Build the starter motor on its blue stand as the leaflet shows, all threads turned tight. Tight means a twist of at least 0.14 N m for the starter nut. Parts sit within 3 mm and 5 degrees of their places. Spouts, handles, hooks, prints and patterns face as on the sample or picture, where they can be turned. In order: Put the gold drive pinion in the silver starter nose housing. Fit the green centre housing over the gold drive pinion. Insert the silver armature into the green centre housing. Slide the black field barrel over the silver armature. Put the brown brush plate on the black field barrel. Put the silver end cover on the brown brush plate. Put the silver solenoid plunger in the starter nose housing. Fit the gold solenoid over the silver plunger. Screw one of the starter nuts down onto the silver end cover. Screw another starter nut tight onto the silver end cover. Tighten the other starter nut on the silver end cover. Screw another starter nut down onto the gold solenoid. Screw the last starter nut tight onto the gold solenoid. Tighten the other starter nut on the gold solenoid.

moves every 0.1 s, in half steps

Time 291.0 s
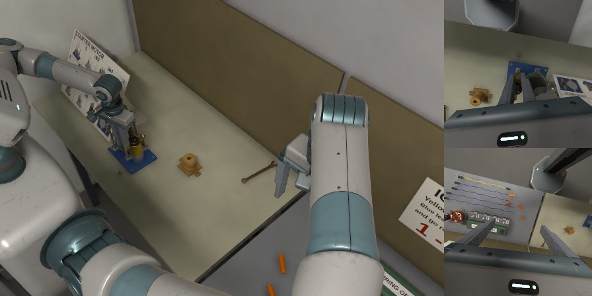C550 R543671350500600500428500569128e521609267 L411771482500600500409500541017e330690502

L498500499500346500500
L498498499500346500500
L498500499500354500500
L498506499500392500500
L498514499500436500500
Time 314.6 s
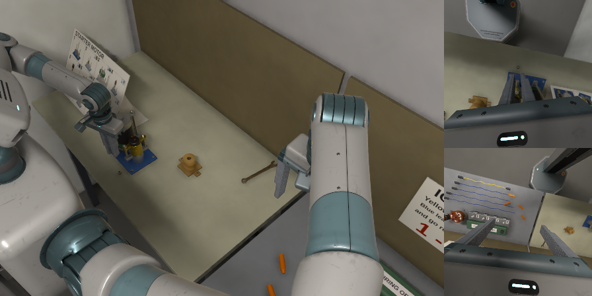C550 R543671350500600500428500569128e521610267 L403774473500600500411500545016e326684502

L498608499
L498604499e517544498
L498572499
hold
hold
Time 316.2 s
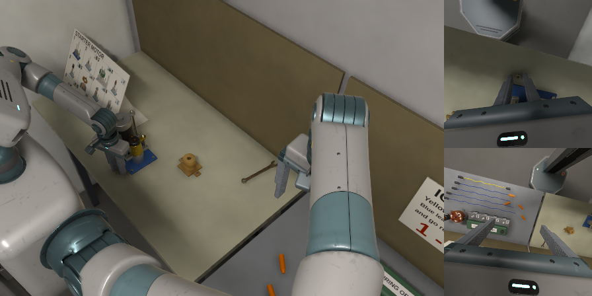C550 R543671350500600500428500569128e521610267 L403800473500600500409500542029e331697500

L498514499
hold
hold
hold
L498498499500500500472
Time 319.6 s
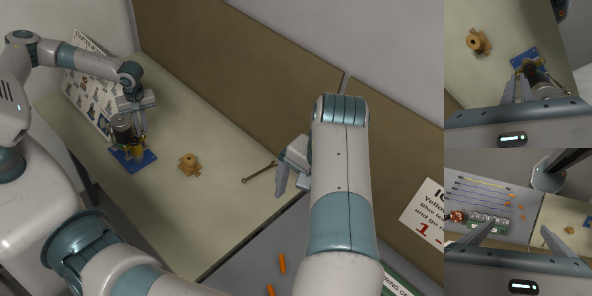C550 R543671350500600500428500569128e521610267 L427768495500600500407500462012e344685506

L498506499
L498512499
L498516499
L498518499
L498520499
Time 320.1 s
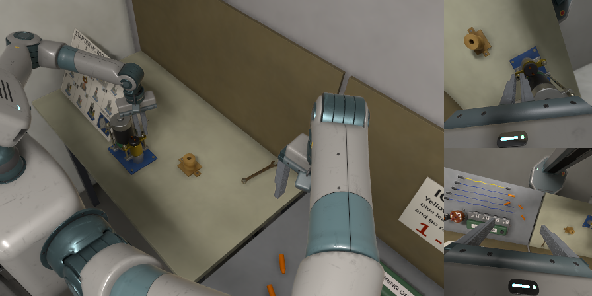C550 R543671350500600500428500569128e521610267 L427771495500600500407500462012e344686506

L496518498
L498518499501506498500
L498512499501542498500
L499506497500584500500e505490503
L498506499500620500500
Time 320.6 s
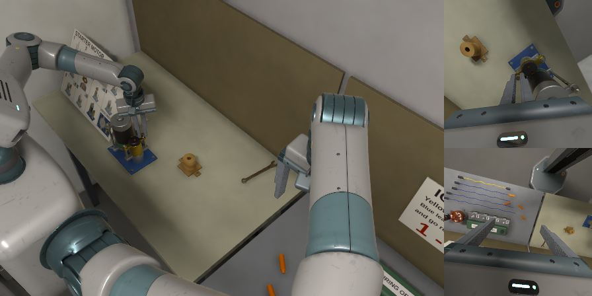C550 R543671350500600500428500569128e521610267 L426773495500600500403500477012e344687506

L498506499500638500500
L498506499500646500500
L498506499500648500500e510488503
L498506499500650500500
L498506499500650500500
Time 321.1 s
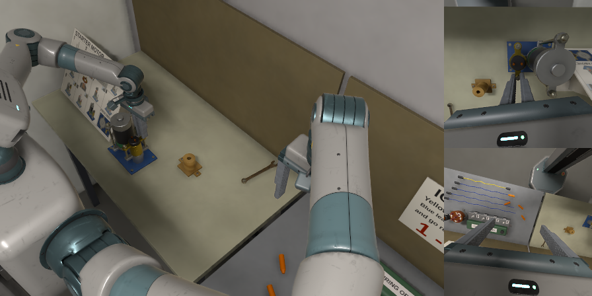C550 R543671349500600500428500569128e521609267 L427773495500600500423500563012e345684506

L499506497500650500500
L499506497500650500500e510488503
L498506499500650500500
L498506499500650500500
L498506499500650500500
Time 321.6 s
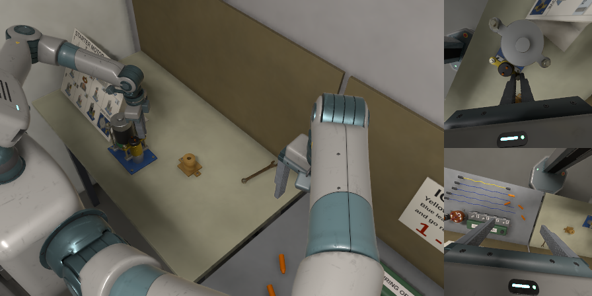C550 R543671350500600500428500569128e521609267 L427773495500600500518500598012e345682507

L498506499500650500500e510488503
L498506499500650500500
L498506499500648500500
L498506499500648500500e512490502
L498506499500648500500
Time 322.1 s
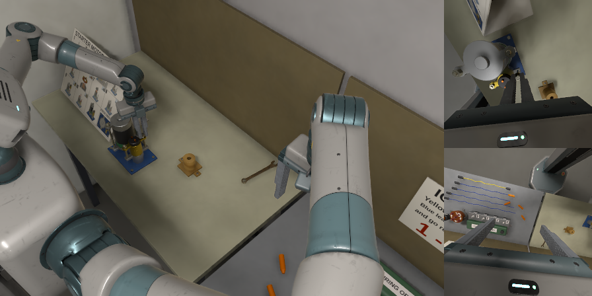C550 R543671350500600500428500569128e521610267 L427773495500600500591500541012e346679507

L498506499500650500500
L498506499500650500500e510486503
L498506499500650500500
L498506499500650500500
L498506499500650500500
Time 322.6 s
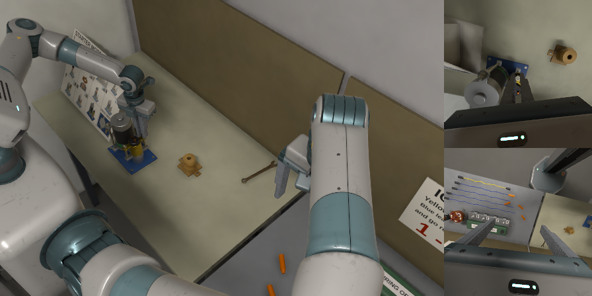C550 R543671350500600500428500569128e521610267 L426773495500600500585500448012e348677508

L498506499500650500500e512488502
L498506499500650500500
L498506499500642500500
L498506499500606500500
L498506499500564500500
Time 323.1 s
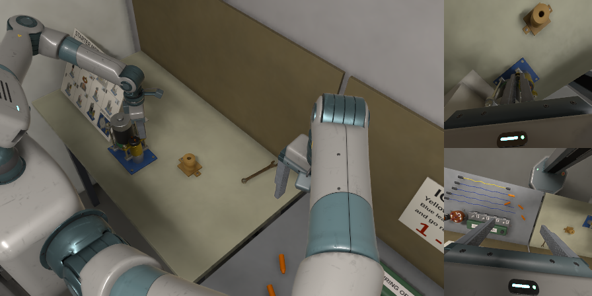C550 R543671349500600500428500569128e521610267 L426773495500600500515500401012e349674508

hold
hold
hold
hold
L498494499500502500510
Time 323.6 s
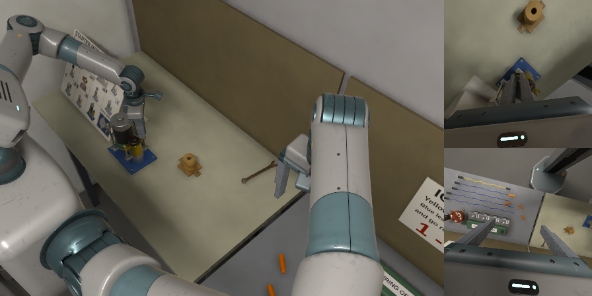C550 R543671350500600500428500569128e521610267 L426773495500600500507500400012e349674508

L498484499500494500505
L500480500501456498500
L499482497501412498500e496496500
L497490496500374500500e500500500
L496496498500356500500
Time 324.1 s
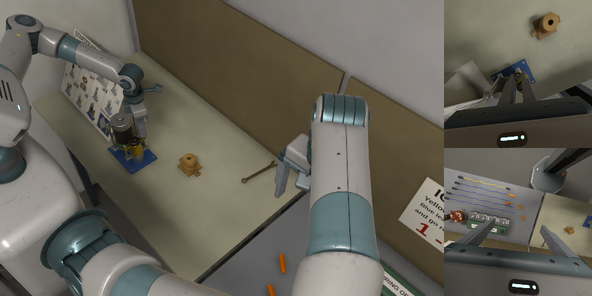C550 R543671350500600500428500569128e521610267 L427771495500600500548500412017e348674508

L498498499500350500500
L498500499500348500500
L498498499500346500500
L498498499500346500500e498514499
L498498499500346500500
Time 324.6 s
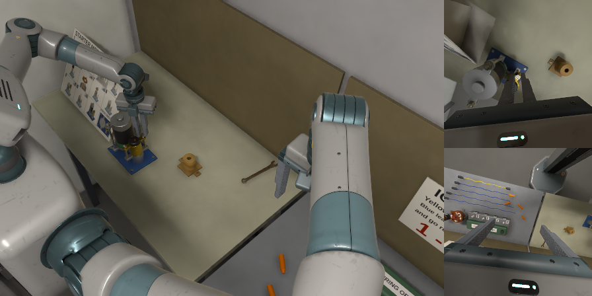C550 R543671350500600500428500569128e521609267 L427771495500600500600500493017e347676508

L498500499500346500500
L498500499500346500500e503510499
L498498499500346500500
L498498499500346500500
L498498499500346500500
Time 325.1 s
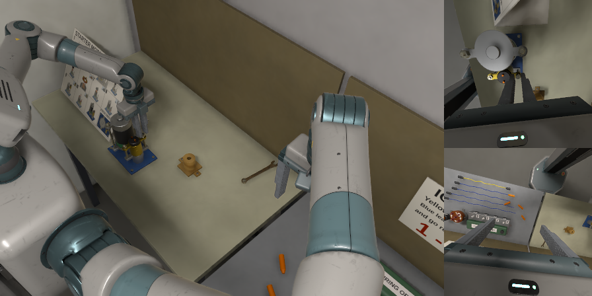C550 R543671350500600500428500569128e521610267 L427771495500600500560500580017e346678507

L498498499500346500500e501514498
L498500499500346500500
L498498499500346500500
L499500497500346500500e498512499
L498498499500346500500
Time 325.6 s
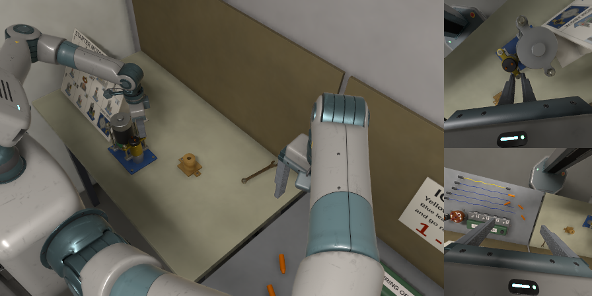C550 R543671350500600500428500569128e521610267 L427771495500600500464500593017e345681507

L498498499500346500500
L498500499500346500500e501514498
L498500499500346500500
L498498499500346500500
L498498499500346500500e501512498
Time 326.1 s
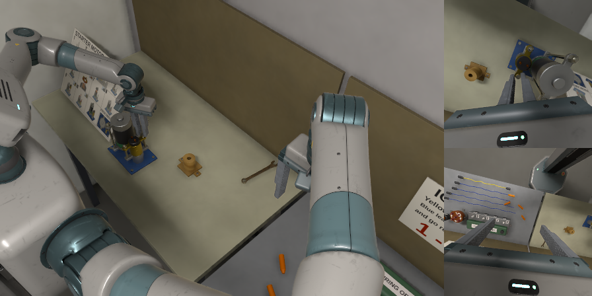C550 R543671350500600500428500569128e521609267 L427771495500600500402500519017e345684506

L498498499500346500500
L498500499500354500500
L497508496500392500500
L497514496501434498500
L498512499
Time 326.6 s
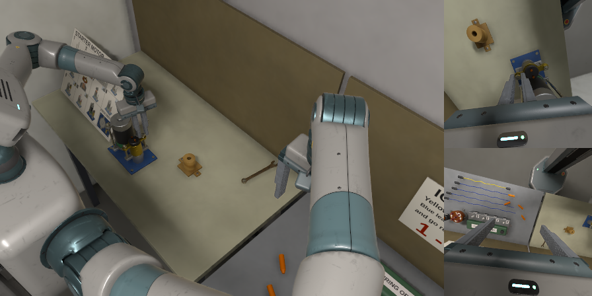C550 R543671350500600500428500569128e521609267 L427772495500600500416500446017e344686506

L498508499
hold
L498500499500500500500
hold
hold
L498498499500546500483e510490503
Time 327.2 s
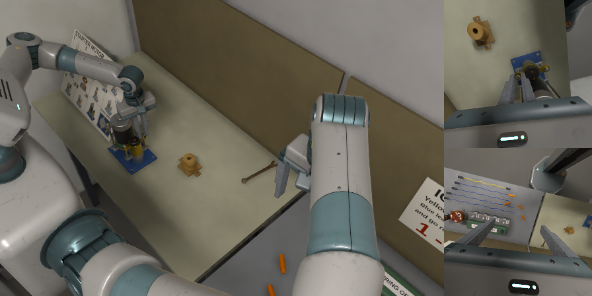C550 R543671350500600500428500569128e521609267 L427773495500600500417500444017e344687506

L498498499500590500500
L498498499500630500500
L498498499500646500500
L498498499500652500500e507484504
L498498499500654500500
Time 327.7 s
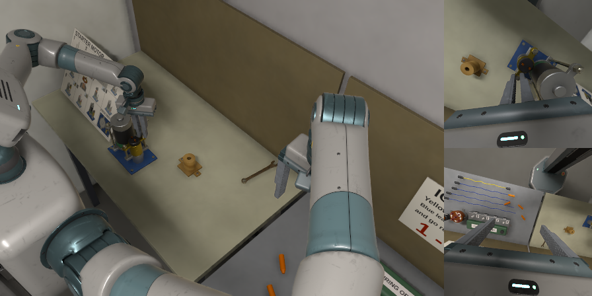C550 R543671350500600500428500569128e521610267 L426773495500600500403500524012e344685506

L500498500500654500500
L500498500500656500500e512482504
L500498500500656500500
L500498500500656500500
L500498500500656500500
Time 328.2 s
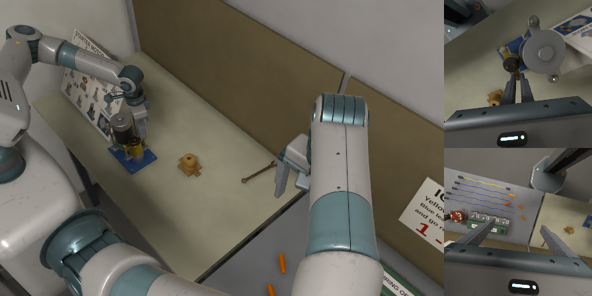C550 R543671350500600500428500569128e521609267 L426773495500600500469500595012e345682507

L500498500500656500500e510486503
L500498500500654500500
L500498500500654500500
L500498500500654500500e510486503
L501498498501656498500
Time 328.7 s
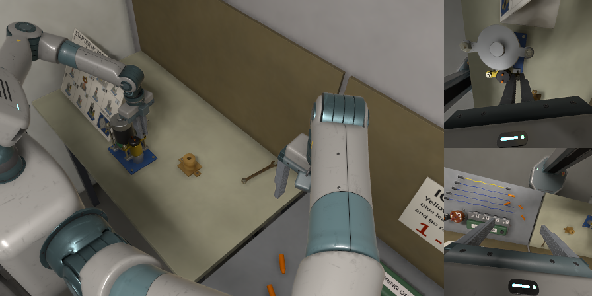C550 R543671350500600500428500569128e521609267 L426773495500600500556500583012e346679507

L501498498501656498500
L501498498501656498500e510482503
L499498497500656500500
L499498497500656500500
L499498497500656500500
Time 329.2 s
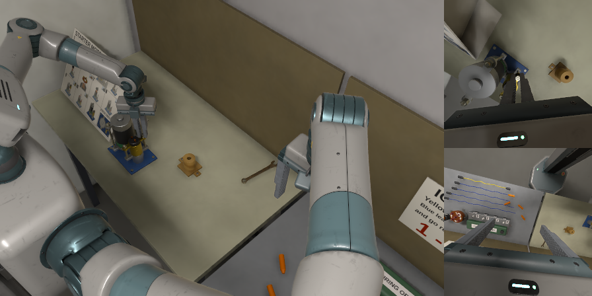C550 R543671350500600500428500569128e521610267 L427773495500600500600500495012e348676508

L499498497501654498500e511486501
L499498497500654500500
L499498497500654500500
L499498497500656500500
L499498497500648500500
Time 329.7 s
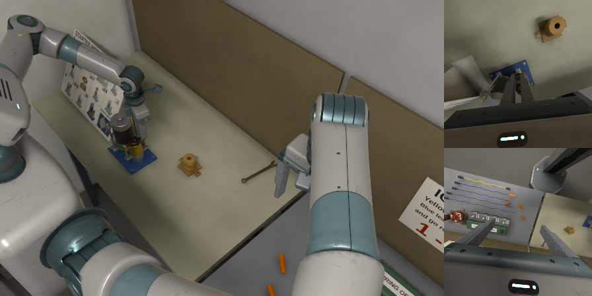C550 R543671350500600500428500569128e521609267 L427773495500600500540500408012e349674508

L499498497500610500500
L499498497500566500500
hold
hold
hold
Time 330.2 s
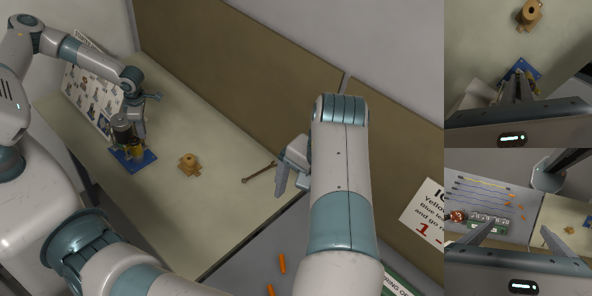C550 R543671350500600500428500569128e521609267 L427773495500600500503500400012e349673508

hold
L499490497500500500510e506490501
L499484497500492500505
L498482499500456500500
L497488501500412500500
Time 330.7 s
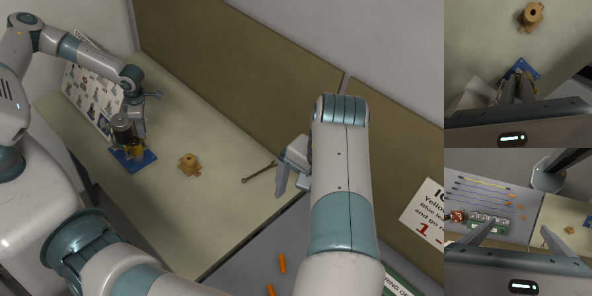C550 R543671350500600500428500569128e521609267 L427771495500600500512500401017e349672508

L497494501500374500500
L497498501500356500500e500508500
L498500499500350500500
L498498499501348498500
L498498499501346498500
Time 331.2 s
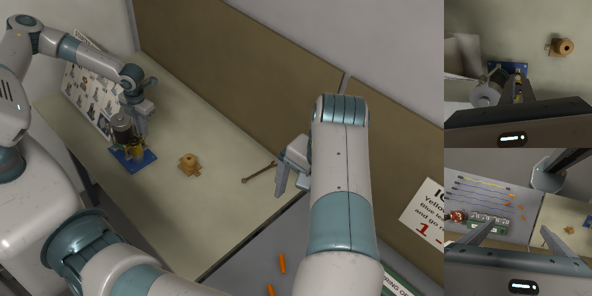C550 R543671350500600500428500569128e521610267 L427771495500600500587500450017e348674508

L496498498501346498500
L496498498500346500500e498512499
L498498499500346500500
L500498500500346500500
L500500500500346500500e503512499
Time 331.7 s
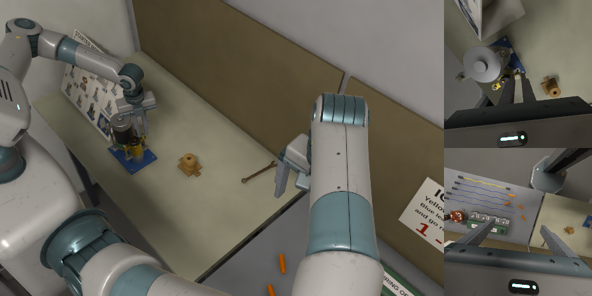C550 R543671350500600500428500569128e521609267 L427771495500600500593500538017e347676508

L498500499500346500500
L498498499500346500500
L498498499500346500500e498512499
L496498498500346500500
L498498499500346500500
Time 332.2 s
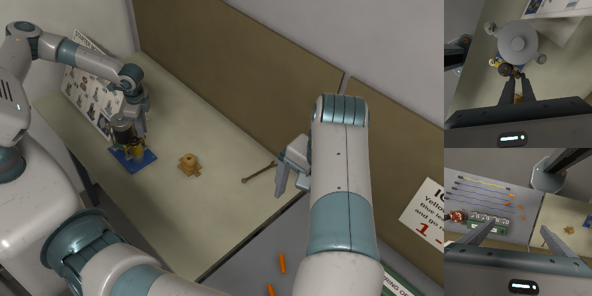C550 R543671350500600500428500569128e521610267 L427771495500600500508500600017e346679507

L498498499500346500500e498510499
L498500499500346500500
L498500499500346500500
L496500498500346500500
L498498499501346498500e496512498
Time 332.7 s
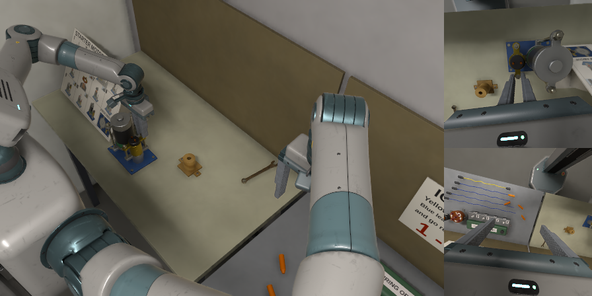C550 R543671350500600500428500569128e521609267 L427771495500600500420500560017e345681507

L498498499501346498500
L498498499501346498500
L498498499500346500500
L499500497500354500500e501516498
L499506497500390500500
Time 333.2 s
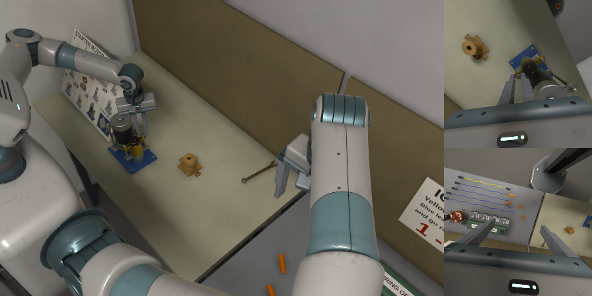C550 R543671350500600500428500569128e521610267 L427771495500600500403500474017e344684506

L498514499
hold
hold
L498502499
hold
hold
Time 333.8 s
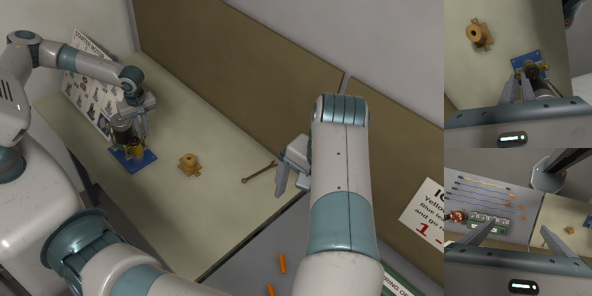C550 R543671350500600500428500569128e521610267 L427773495500600500415500448017e345686506

L499500497500544500483
L499500497500590500500e505488503
L498498499500628500500
L498498499500646500500
L498498499500650500500
